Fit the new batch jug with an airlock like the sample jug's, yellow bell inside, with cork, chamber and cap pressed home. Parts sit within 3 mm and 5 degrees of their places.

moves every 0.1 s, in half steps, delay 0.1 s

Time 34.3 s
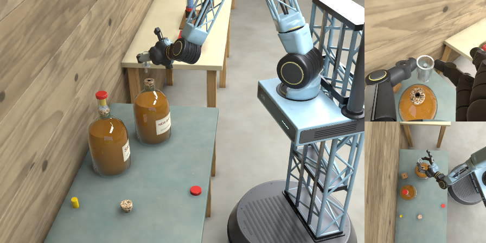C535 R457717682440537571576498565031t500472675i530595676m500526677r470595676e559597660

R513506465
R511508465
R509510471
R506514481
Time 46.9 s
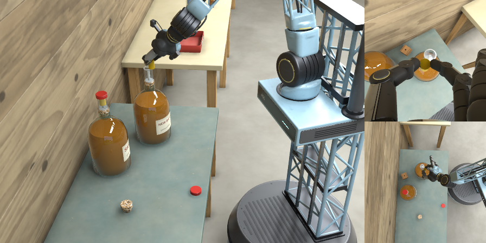C535 R463714666450573547567497575019t500478676i530608671m500519678r470594676e584588650

R478506548
R485514534
R492522517
R498526502e477512534
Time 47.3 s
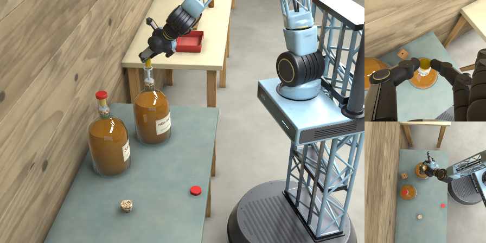C535 R460716674451573547566498575019t500478676i530608671m500519678r470594676e581590658

R500528498
R500526502
R500524500
R502514500
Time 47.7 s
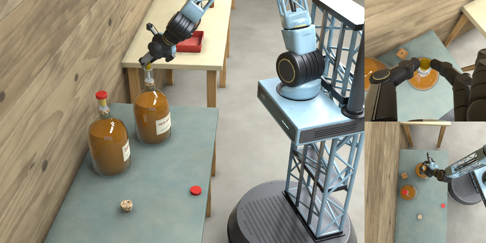C535 R459722674450573547566498575019t500478676i530608671m500519678r470594676e576592664

R502506500
hold
hold
R498500500
R496500500t500507497m500489496
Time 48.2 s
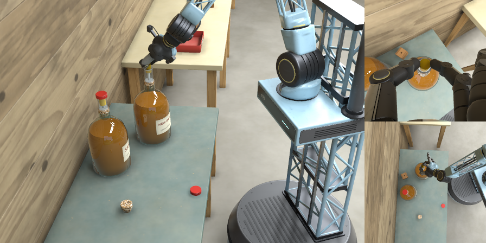C535 R460723674450573547567498575019t500478676i530608671m500519678r470594676e575593665

Rt500502499m500496499
Rt500499500m500501500
hold
Rt500499500
